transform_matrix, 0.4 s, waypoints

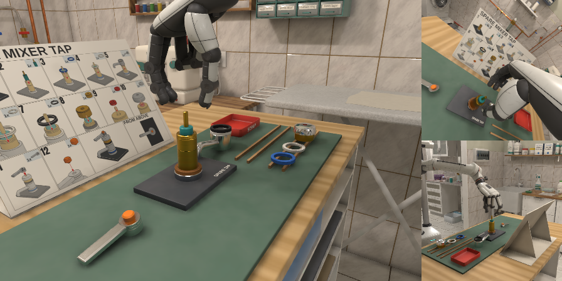R 602 356 182, -1 0 -100, 97 23 -1, 60, tips 21 26 177, 34 107 178, 9 107 178, -14 57 94, -30 55 84. Camera 181 697 296, 68 -65 -35, -69 -72 -2
matrix: -0.233 0.972 -0.006 0.602 0.972 0.233 0.000 0.356 0.001 -0.006 -1.000 0.182; gripper: 0.060; thumb: 0.021 0.026 0.177; index: 0.034 0.107 0.178; middle: 0.009 0.107 0.178; ring: -0.014 0.057 0.094; little: -0.030 0.055 0.084

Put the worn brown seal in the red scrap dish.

matrix: -0.233 0.972 -0.006 0.601 0.972 0.233 -0.001 0.356 0.001 -0.006 -1.000 0.049; middle: 0.009 0.108 0.178; little: -0.030 0.056 0.084
